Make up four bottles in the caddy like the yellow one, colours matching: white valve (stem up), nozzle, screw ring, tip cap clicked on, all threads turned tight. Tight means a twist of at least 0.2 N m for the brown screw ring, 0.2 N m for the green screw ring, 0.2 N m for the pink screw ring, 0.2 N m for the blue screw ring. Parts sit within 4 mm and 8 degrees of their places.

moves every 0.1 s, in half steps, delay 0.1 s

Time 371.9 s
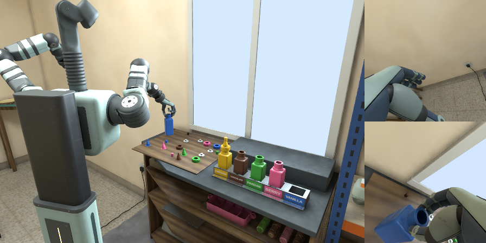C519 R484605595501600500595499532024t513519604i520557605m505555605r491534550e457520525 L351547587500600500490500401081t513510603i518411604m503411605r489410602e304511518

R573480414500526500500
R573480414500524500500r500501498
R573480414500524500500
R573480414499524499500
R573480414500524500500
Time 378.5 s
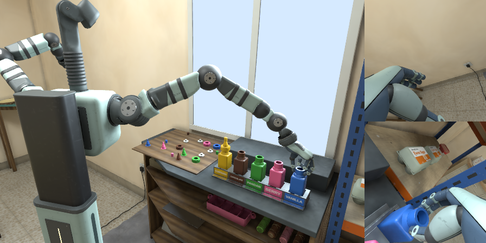C519 R608612441501600497583497445024t512519604i520557605m505555606r491536547e525529462 L351547587500600500490500400081t513510603i518411604m503411605r489410602e304511518

R497500497500502500500t500513497i499493498m500494498
Rt500502500i500499500m500499500
R497500500500502500500t500499500i500501500m500501500
R497500500500504500500
Ri500501500m500501500
R499496499t500499500i500501500m500501500
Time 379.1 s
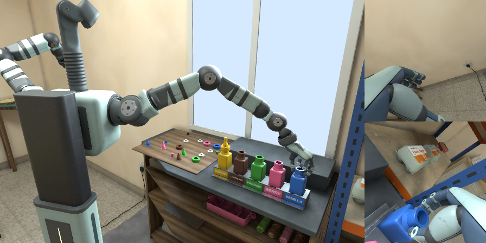C519 R608613441501600497582497443028t512517605i520558605m505557606r491536547e525529463 L351547587499600500490500400081t513510603i518411604m503411605r489410602e304511518

R497484497500492500500t500496500i500504500m500504500
R497470500500482500500t500494500i500507500m500509499r500499503
R491448511501476499500t500496500i500505500m500507499r500498505e481458506
R482434525501476499500t501499500r500498506e471448527
R467440553500476500500t501501500r500499505e463444542
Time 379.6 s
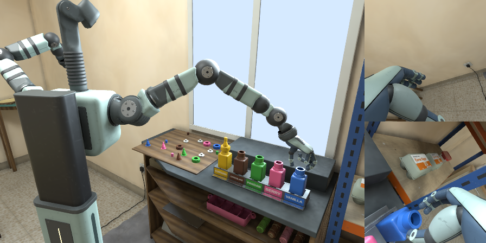C519 R607603444502600497590497456040t512512605i520565605m505565605r491534552e521521464 L351547587499600500490500401081t513510603i518411604m503411605r489410602e304511518

R452458577499476501500e460446545
R447476590500476500500t500501500e459452544
R446492591501476501500r500500501
R446502591501476501500
R446506591501476501500
